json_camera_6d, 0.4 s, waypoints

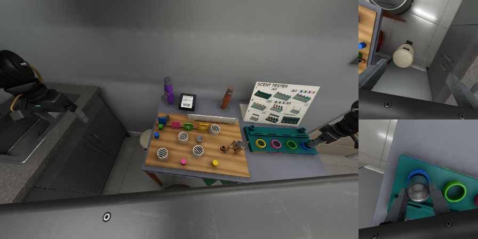R 757 125 667, 0 57 82, -88 38 -27, 38. L -421 1 456, 0 57 82, -100 2 -2, 110. Base. Camera 711, 0 -57 -82
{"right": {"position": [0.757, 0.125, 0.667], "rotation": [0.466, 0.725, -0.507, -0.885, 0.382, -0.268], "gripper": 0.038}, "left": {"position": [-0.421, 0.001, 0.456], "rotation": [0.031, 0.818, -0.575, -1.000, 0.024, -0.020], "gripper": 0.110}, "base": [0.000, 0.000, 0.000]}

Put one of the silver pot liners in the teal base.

{"right": {"position": [0.756, 0.127, 0.671], "rotation": [0.466, 0.725, -0.507, -0.885, 0.382, -0.267], "gripper": 0.000}, "left": {"position": [-0.421, 0.001, 0.456], "rotation": [0.031, 0.818, -0.574, -1.000, 0.025, -0.020], "gripper": 0.110}, "base": [0.000, 0.000, 0.000]}
